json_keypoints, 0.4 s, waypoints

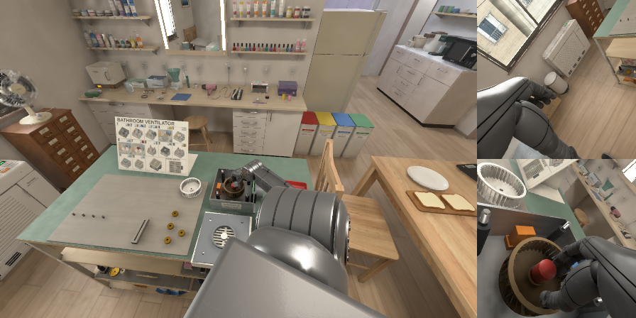R 355 -575 82, 0 0 -100, 86 -51 0, 31, tips 13 19 104, 20 63 106, 5 60 105, -8 34 55, -18 33 50. L 383 414 421, 0 0 -100, -100 0 0, 81, tips 13 10 103, 18 -89 104, 3 -90 105, -11 -90 102, -24 -88 86. Base. Head -62 42. Camera 90 -74 757, 34 -66 -67, -89 -46 0
{"right": {"points": [355.2, -574.8, 202.0, 333.5, -562.0, 82.0, 376.9, -587.9, 82.0], "thumb": [12.6, 18.8, 104.5], "index": [19.9, 63.5, 105.8], "middle": [5.1, 60.2, 105.2], "ring": [-8.0, 33.8, 55.0], "little": [-18.1, 33.0, 50.2]}, "left": {"points": [383.3, 414.5, 540.9, 332.8, 414.5, 421.0, 433.4, 414.4, 420.8], "thumb": [12.6, 10.4, 103.3], "index": [17.7, -89.0, 104.2], "middle": [3.3, -89.5, 105.2], "ring": [-10.6, -90.1, 102.1], "little": [-23.7, -87.9, 85.7]}, "base": [0.0, 0.0, 0.000], "head": [-1.089, 0.732]}

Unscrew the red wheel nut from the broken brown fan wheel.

{"right": {"points": [376.5, -551.9, 201.0, 355.9, -539.0, 81.0, 397.3, -564.0, 81.0], "thumb": [12.2, 18.6, 104.6], "index": [20.0, 59.1, 104.9], "middle": [5.1, 60.4, 105.1], "ring": [-8.0, 34.0, 54.9], "little": [-18.0, 33.1, 49.7]}, "left": {"points": [383.7, 415.2, 540.5, 333.3, 415.2, 420.6, 433.9, 415.1, 420.5]}, "base": [0.0, 0.1, 0.000], "head": [-1.087, 0.732]}
